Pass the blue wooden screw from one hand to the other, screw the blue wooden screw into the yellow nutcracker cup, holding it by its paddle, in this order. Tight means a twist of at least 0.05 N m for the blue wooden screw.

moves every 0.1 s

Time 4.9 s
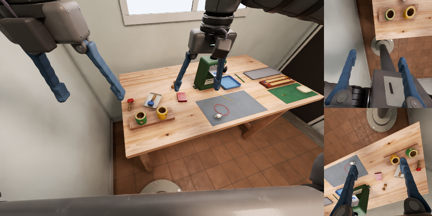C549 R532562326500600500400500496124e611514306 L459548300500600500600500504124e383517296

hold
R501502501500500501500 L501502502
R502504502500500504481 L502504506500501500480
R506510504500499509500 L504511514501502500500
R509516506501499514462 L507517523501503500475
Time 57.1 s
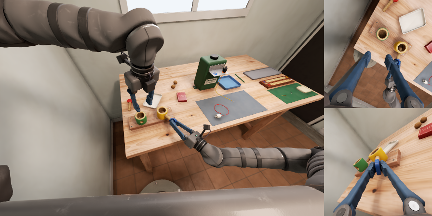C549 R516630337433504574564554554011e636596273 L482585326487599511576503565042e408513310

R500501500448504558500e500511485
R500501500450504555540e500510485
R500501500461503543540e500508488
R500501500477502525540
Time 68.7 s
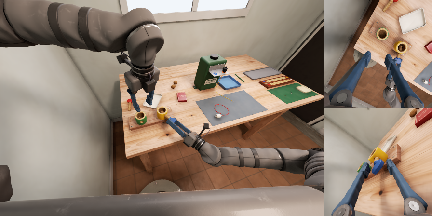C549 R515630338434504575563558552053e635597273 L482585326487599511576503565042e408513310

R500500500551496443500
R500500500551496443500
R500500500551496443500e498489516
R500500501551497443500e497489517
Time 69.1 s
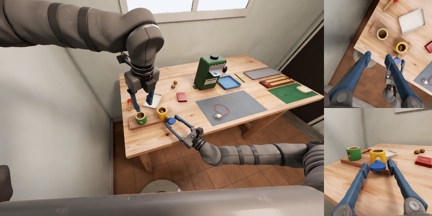C549 R515630338433504574571475565056e634594278 L482585326487599511576503565042e408513310

R499500500551497443500e496488518
R500500500551497443500e496489517
R500500500551497442500e496488517
R500500500549497445460
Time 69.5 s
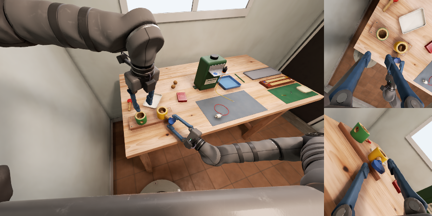C549 R515630338434504575530410531056e633590283 L482585326487599511576503565042e408513310

R499500500538497457460
R500500500525498472460
R500499501512499486460
R500500500504500494473
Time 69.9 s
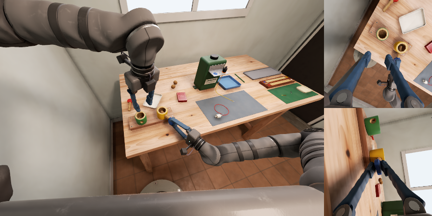C549 R515630338434504575498400504016e632588286 L482585326487599511576503565042e408513310

R500500500501500498500
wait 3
R500501500500500500497
hold
hold
R500501500483501518500
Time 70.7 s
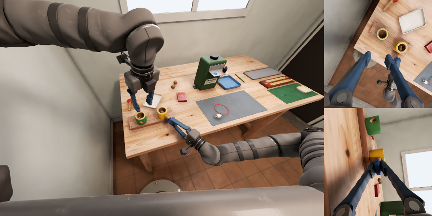C549 R515630338434504575497400503011e632588287 L482585326487599511576503565042e408513310

R500501500467502537500
R500501500454503552500e504510486
R500501500450504556500
R500501500449504557500
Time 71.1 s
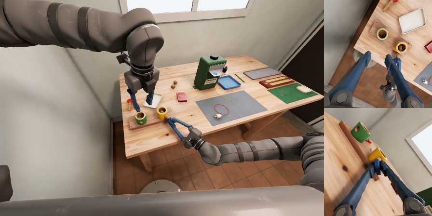C549 R515630338433504574541419541011e633590283 L482585326487599511576503565042e408513310

R500501500448504557500
R500501500448504557500e502511484
R500501500448504558500e502511485
R500501500448504558500e501511486
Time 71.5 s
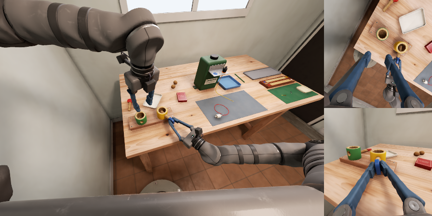C549 R515630338433504574574492567011e634594278 L482585326487599511576503565042e408513310

R500501500449504557500
R500501500449504557500
R500501500449504557500
R500501500449504557500e500511484
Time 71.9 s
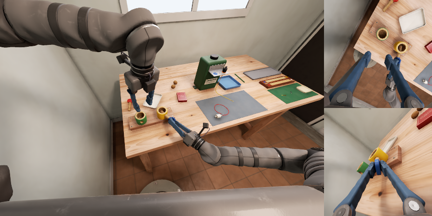C549 R514630339433504575554571544011e634598272 L482585326487599511576503565042e408513310

R500501500451503555540
R500501500462503543540
R500501500477502526540
R501501500503500496540
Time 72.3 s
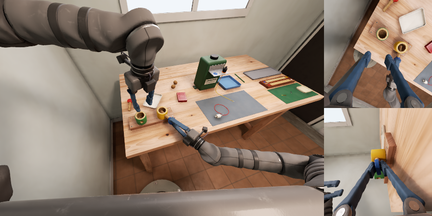C549 R514630338433504574508600502016e634601268 L482585326487599511576503565042e408513310

R501500500526499470540
R500500500543498452500e500489515
R500499500549497445500
R500500501551496443500
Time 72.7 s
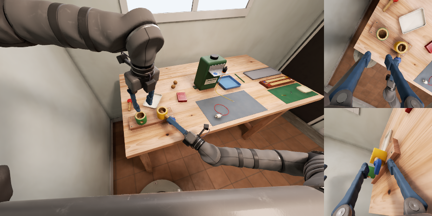C549 R514630338434504575546581536056e634599272 L482585326487599511576503565042e408513310

R500500501551496443500
R500500500551496443500e498489517
R500500500551497443500e498488517
R500500500551497443500e497488518
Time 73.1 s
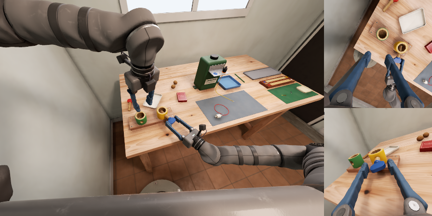C549 R515630338434504575575507566056e634595277 L482585326487599511576503565042e408513310

R500500500551497443500
R500500500551496443500
R500500500551496442500
R500500500551496442500e496487517
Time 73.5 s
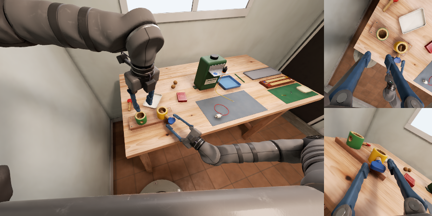C549 R515630338434504575550428549056e633591282 L482585326487599511576503565042e408513310

R499500500549497445460e495488518
R500500500538498457460
R500500501522499475460
R500499501496500504460
